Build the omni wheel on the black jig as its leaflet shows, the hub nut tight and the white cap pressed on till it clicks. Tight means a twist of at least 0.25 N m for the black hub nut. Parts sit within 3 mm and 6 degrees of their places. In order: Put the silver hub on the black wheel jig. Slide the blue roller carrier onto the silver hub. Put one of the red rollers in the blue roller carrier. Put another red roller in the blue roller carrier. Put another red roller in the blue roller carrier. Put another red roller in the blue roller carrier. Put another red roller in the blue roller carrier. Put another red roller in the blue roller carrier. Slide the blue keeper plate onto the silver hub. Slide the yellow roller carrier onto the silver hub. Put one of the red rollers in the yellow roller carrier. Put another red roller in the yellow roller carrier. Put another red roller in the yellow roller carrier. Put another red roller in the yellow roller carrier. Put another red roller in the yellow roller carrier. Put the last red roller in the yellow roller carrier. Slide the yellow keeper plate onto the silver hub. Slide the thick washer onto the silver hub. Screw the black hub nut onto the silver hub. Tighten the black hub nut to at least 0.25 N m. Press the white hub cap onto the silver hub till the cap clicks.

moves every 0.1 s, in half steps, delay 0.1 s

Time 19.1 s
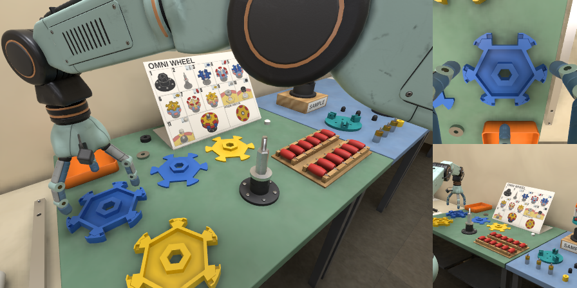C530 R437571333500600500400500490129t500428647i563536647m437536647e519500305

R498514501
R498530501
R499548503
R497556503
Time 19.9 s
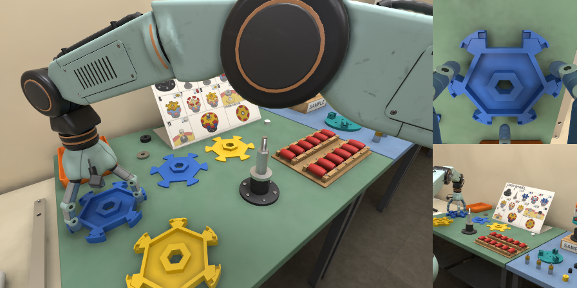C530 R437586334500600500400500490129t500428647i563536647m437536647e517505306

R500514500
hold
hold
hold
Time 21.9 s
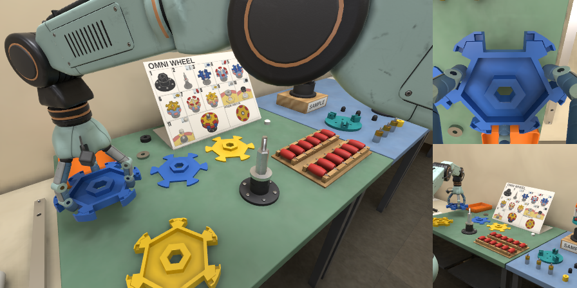C530 R437569334499600500401499490109t500438647i554531647m446530648e519499305

R576412512499488498500
R602444517500484500500
R620466518500480500500
R624482519499480498500
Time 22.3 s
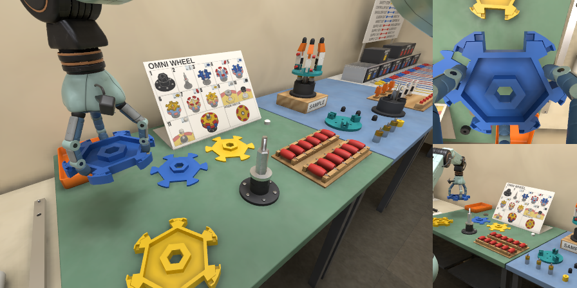C530 R455550337499600501402499480109t500438647i554531647m446530648e537469305

R622484518499480498500
R622486518499480498500
R627486520499480498500
R625486520499480498500
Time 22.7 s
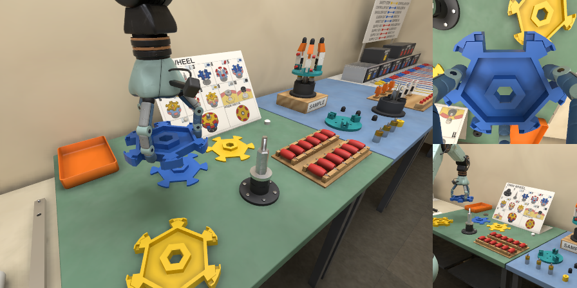C530 R478547340499600500406499467109t500438647i554531647m446530648e552456304

R625484520500480500500
R622484519500480500500
R622486519499480498500
R611488518501482497500
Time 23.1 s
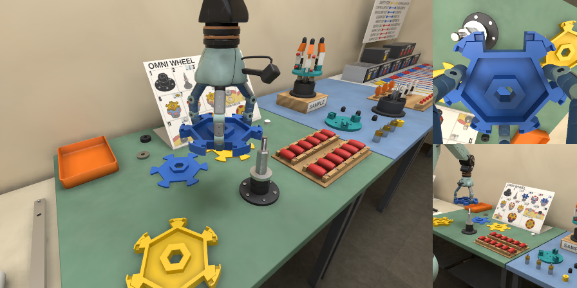C530 R505544345498600500412498453109t500438647i554531647m446530648e570445299

R597494515501486497500
R558510511499492498500
R524524505499496498500
R503522503
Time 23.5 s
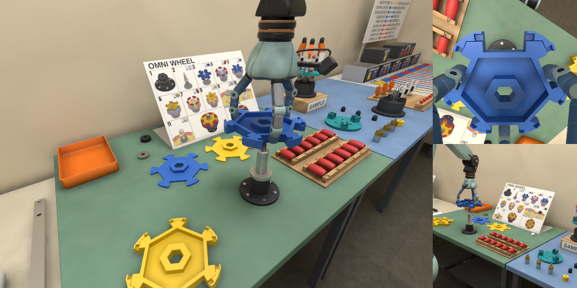C530 R525544348498600500417498444109t500438647i554531647m446530648e581440294

hold
hold
hold
R501514502
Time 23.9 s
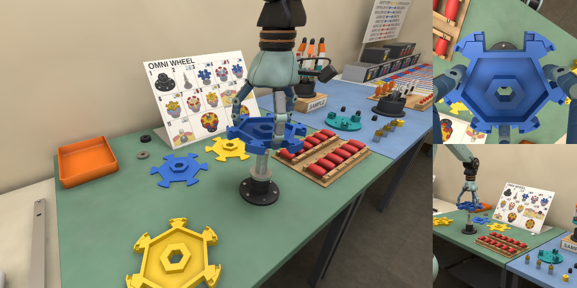C530 R526547348499600500417499444109t500438647i554531647m446530648e580441295

R501530502499498498500m517493500
R501538502
R500538500
R500530500
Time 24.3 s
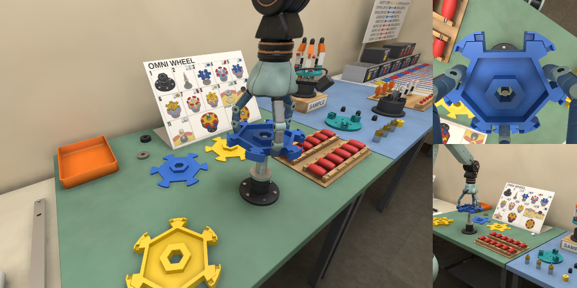C530 R526552348500600499418499443109t500438647i554531647m446531648e578442298

R500522500
R502522499
R502526499
R500534500
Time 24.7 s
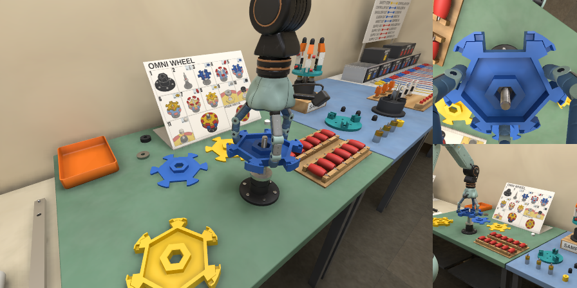C530 R526558348499600499418499443109t500438647i554531647m446531648e575443300

R500540500
R500542500
R502540499
R502532499
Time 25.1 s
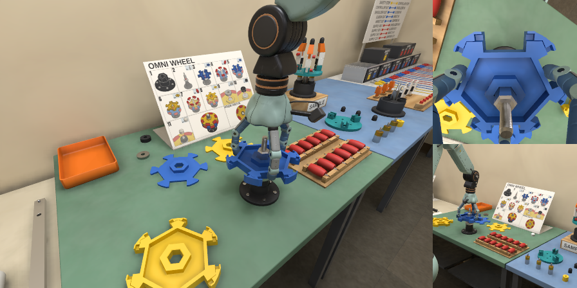C530 R526567348499600499418499443109t500438647i554531647m446531648e572446303

R502520499
R500508500
R500502500
hold
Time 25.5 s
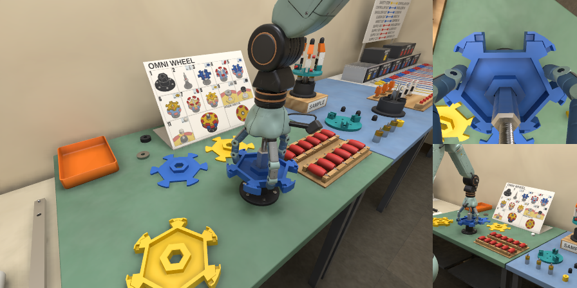C530 R526572348499600499418499443109t500438647i554531647m446531648e569447306

hold
Rt500505501i492496501m508496501
R502498499t500501500i500500501m500500501
R502490499t500498500i502501500m498501500
R500476500t500496500i503502500m497502500
R500456500t500496500i503502500
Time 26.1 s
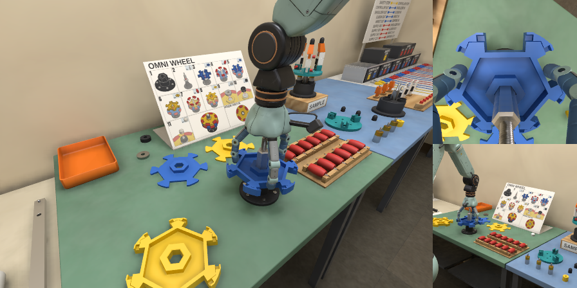C530 R526571348499600499418499443113t500436647i556532648m443532648e570447305

R500438500t500496500i502501500
R500422500t500497499i502501499m499501499
R500418500500500500500m499501499
R498434501m499501499
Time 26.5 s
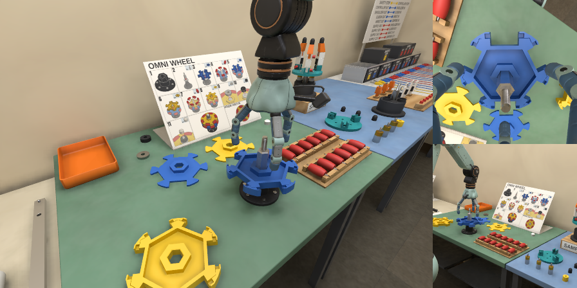C530 R526556348499600500418499443119t500432647i559534647m442533647e575443300

R500456500
R500478500m499501500
R500494500
hold
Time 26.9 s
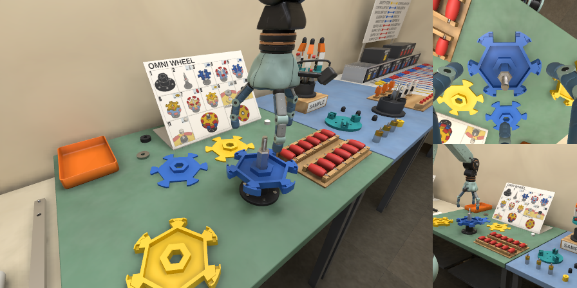C530 R526548348499600500418499443121t500431647i559534647m441534647e579441296

hold
Rt500507501i494497501m505497501
Rt500512502i491495501m509495501
Rt500512502i491495501m509495501
Rt500512501i491495501m509495501
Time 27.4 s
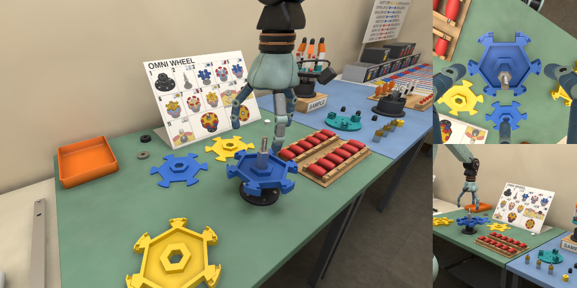C530 R526548348499600500418499443111t500437648i555532647m444532648e579441296

Rt500512501i492495501m509495501
Rt500512500i492495500m509495500
Rt500510499i493496500m508495500
Ri493496500m507496500
